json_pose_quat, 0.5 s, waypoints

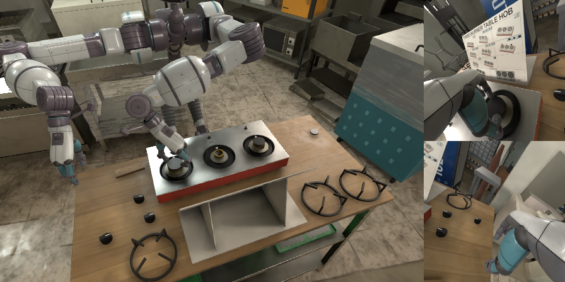R 677 -506 159, 0 0 -100, 96 -27 0, 36, tips 21 19 153, 22 97 155, 8 54 93. L 715 -182 114, 0 0 -100, -65 -76 0, 31, tips 23 -24 141, 23 -93 142, 9 -56 78. Base. Camera 1336 -237 817, -68 22 -70, 33 94 -2
{"right": {"position": [0.677, -0.506, 0.159], "rotation": [0.000, -0.797, -0.605, 0.002], "gripper": 0.036, "thumb": [0.021, 0.019, 0.153], "index": [0.022, 0.097, 0.155], "middle": [0.008, 0.054, 0.093]}, "left": {"position": [0.715, -0.182, 0.114], "rotation": [0.002, 0.937, -0.349, 0.002], "gripper": 0.031, "thumb": [0.023, -0.024, 0.141], "index": [0.023, -0.093, 0.142], "middle": [0.009, -0.056, 0.078]}, "base": [0.000, 0.000, 0.000]}

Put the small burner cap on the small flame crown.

{"right": {"index": [0.022, 0.098, 0.155]}, "left": {"position": [0.715, -0.182, 0.132], "gripper": 0.040, "thumb": [0.022, -0.016, 0.146], "index": [0.021, -0.100, 0.148], "middle": [0.009, -0.054, 0.092]}}
